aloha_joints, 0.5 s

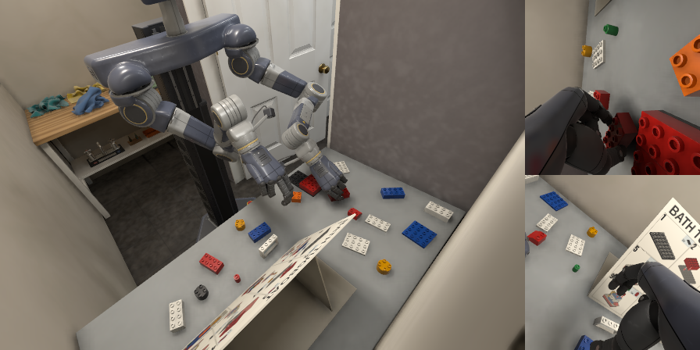R joints -47 52 40 103 -37 -101 -11, 523 -98 161, 0 0 -100, 100 -4 0, 72, tips 15 3 125, 24 90 125, 6 90 125, -10 40 66, -21 40 60. L joints 31 58 -88 91 12 -71 21, 586 122 18, 31 48 -82, -84 54 0, 12, tips 15 -30 124, 15 -69 125, 7 -43 67, -10 -40 60, -21 -40 54. Torso joints 567. Base. Camera 876 -396 651, -59 44 -67, 69 72 -13
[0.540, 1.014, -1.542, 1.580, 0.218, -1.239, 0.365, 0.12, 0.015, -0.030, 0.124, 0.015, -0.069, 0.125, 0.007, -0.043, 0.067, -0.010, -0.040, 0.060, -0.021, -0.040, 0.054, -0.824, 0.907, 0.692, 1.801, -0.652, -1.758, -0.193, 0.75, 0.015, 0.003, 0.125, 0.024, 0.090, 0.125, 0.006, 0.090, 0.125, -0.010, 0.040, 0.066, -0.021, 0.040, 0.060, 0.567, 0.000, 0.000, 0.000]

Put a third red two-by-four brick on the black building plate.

[0.605, 1.069, -1.525, 1.691, 0.321, -1.235, 0.256, 0.00, 0.019, -0.066, 0.106, 0.022, -0.030, 0.106, 0.007, -0.044, 0.063, -0.010, -0.041, 0.057, -0.021, -0.041, 0.052, -0.824, 0.909, 0.690, 1.802, -0.653, -1.760, -0.194, 0.75, 0.015, 0.003, 0.125, 0.024, 0.091, 0.125, 0.006, 0.091, 0.125, -0.010, 0.040, 0.066, -0.021, 0.040, 0.060, 0.566, 0.000, 0.000, 0.000]
